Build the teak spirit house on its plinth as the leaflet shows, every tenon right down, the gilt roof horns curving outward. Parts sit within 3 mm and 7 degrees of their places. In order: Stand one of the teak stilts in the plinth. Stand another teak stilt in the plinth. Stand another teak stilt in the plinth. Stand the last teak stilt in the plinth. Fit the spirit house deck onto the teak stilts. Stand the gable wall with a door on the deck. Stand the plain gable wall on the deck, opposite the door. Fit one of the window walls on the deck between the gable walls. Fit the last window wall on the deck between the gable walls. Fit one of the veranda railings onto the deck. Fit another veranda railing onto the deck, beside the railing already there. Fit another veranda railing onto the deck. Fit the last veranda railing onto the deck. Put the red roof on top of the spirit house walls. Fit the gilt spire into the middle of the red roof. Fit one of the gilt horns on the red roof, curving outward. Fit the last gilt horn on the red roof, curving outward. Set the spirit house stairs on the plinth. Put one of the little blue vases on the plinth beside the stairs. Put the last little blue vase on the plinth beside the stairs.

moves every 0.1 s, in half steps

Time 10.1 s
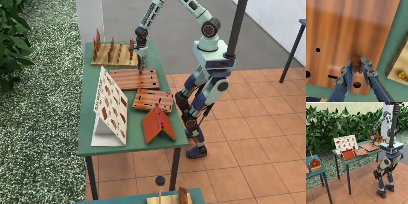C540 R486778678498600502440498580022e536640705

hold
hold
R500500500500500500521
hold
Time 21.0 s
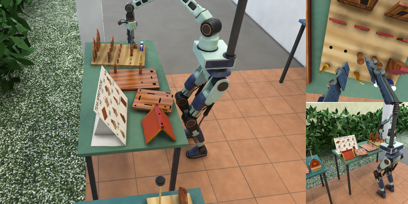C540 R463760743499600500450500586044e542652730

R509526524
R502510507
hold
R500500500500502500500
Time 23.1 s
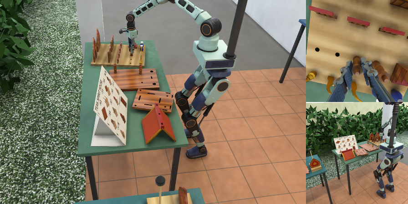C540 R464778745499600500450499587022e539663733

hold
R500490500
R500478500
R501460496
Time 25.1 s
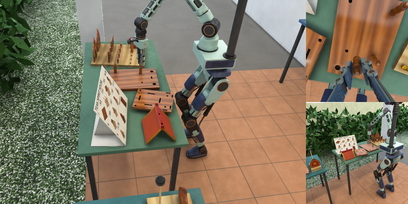C540 R486754660500600500441500581022e544628696

R518586431e451538459
R511580457
R505560483
R503532497
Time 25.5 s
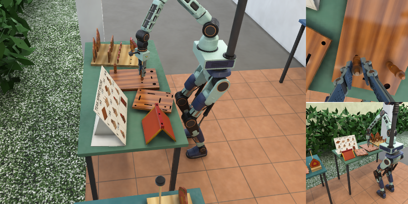C540 R489770649499600500440500580022e535636689

R500512500
hold
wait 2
R500502500
R500508500
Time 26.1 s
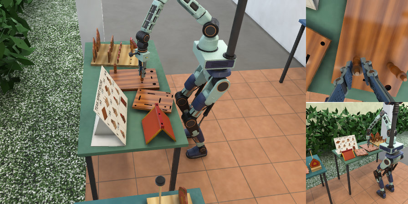C540 R489772649499600500440500580022e534637689

R501512498503498500500
R501512498
R498510499
R497510500
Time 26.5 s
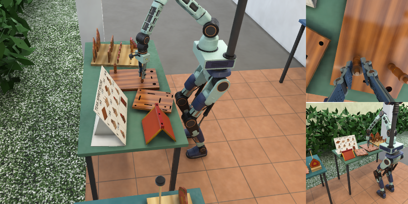C540 R489774649499600501439499580022e533638687

R500510500
R500510500
R500512500
R500512500
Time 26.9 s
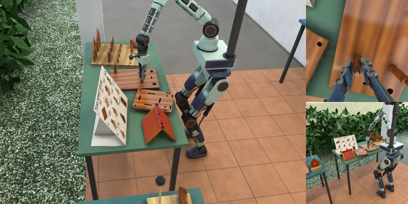C540 R489777649499600501440499580022e531640687

R500508500
hold
hold
R500500500
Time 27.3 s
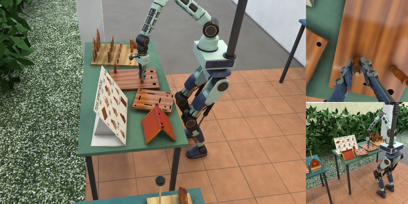C540 R489777649499600501440499580022e531640687

hold
hold
hold
R500500500500500500522
hold
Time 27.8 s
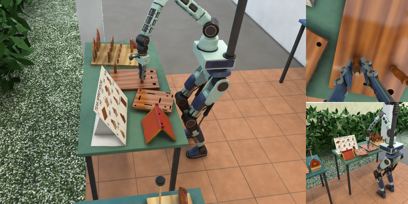C540 R489777649499600501440499580025e531640687

hold
hold
hold
hold
R500496500
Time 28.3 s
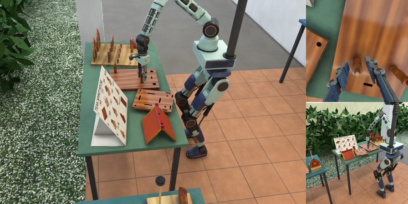C540 R489777649499600501440499580044e531640687

R500484500
R500464500
R500436500
R497416513
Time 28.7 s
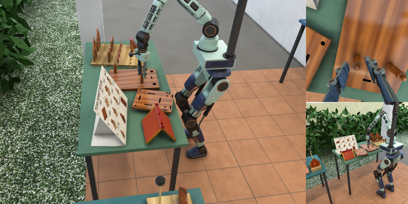C540 R489772649499600501440499580044e535635688

R490416545
R481430579498502499500
R474456608498504499500e534486567
R472476625498504499500
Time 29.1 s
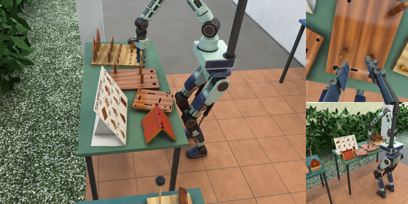C540 R485754665498600500441499581044e545628698

R471490629498504499500
R471494627500504500500
R470496628501506498500
R470498631e506524556
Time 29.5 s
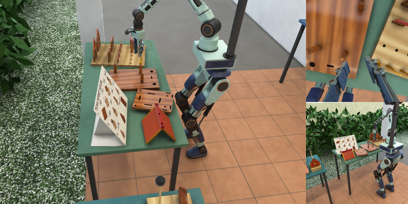C540 R479752693499600500444500583044e548631711

R471502629500504500500e505530558
R471504629502506501500e503534554
R470506628502506501500
R470510628502506501500
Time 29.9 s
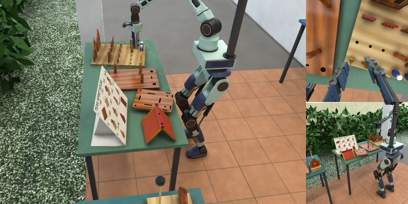C540 R473753722500600499447500585044e549639724

R469514630
R471518624502504501500
R472524619
R475528601502502501500
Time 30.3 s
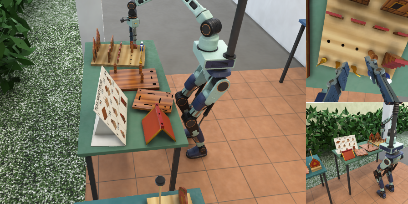C540 R466756750500600499449501586044e545652733

R482534572
R490530539
R494514513
R497502503
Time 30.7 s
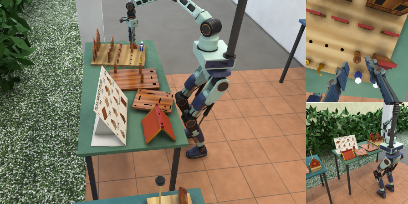C540 R464762761500600499450500587044e543661736

hold
hold
R498518499e499512504
R498538499e496522507
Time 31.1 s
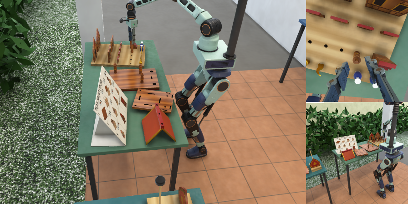C540 R464763761499600500450499586044e542662736

R500552500e492526506
R500554500e490528505
R500550500e492528503
R500540500e495522503
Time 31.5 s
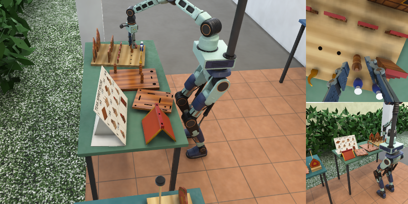C540 R464775761499600500450500586044e541668738

R500522500e496512502
Re499504502
hold
hold
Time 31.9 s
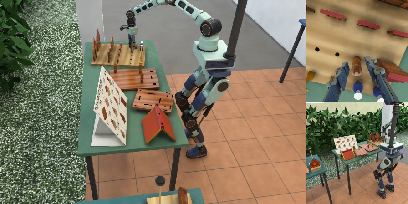C540 R464778761499600500450500587044e540670738

R500500500501500498460
R500500500501502498460
R501500498500500500460
R500500500499500502464
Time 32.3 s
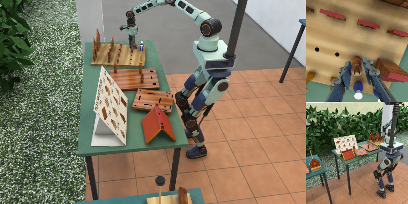C540 R464778761500600500450500587023e540669738

hold
R500500500500500500500
R500498500
R500488500
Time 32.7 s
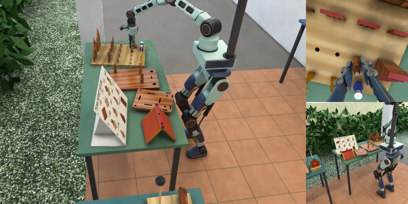C540 R464778761499600500450500587022e540669738

R500476497
R498460493
R496448483
R493444451
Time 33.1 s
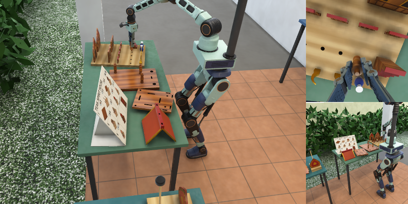C540 R463770759499600500450499587022e541664736

R486446416500498500500
R482456393501496498500
R481470382e487464457
R481482379498496499500
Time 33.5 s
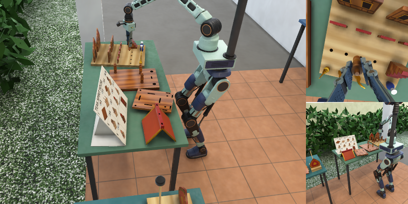C540 R460760737499600501449499586022e540653727

R480488378
R478492377497496500500
R479498375
R478500377500496500500
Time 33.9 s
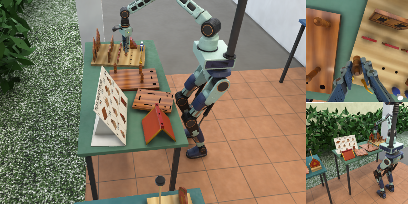C540 R455758709499600500446500584022e534650716

R480502378500494500500e471506448
R480506378e470512449
R479510375497496500500
R478512377499496502500
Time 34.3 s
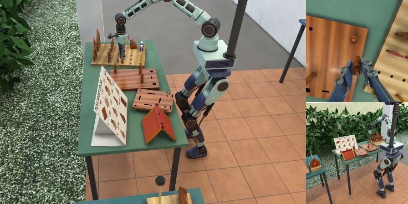C540 R451759682500600500443500582022e527652703

R480514378499496502500
R480518378499496502500
R480524378499496502500
R480528384499496502500
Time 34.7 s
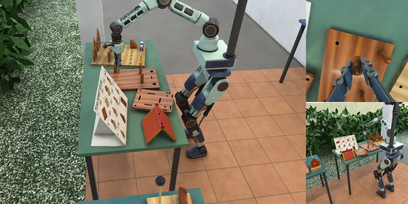C540 R446763655500600499441501581022e520659687

R482532396e473552434
R487534427e480546450
R491534455e487536470
R496518480499498502500
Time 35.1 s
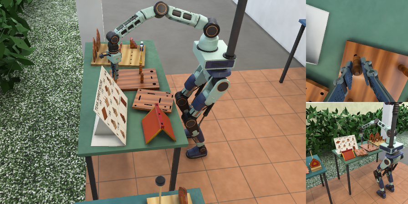C540 R443770638500600499440500580022e516669676

hold
hold
hold
R500502500
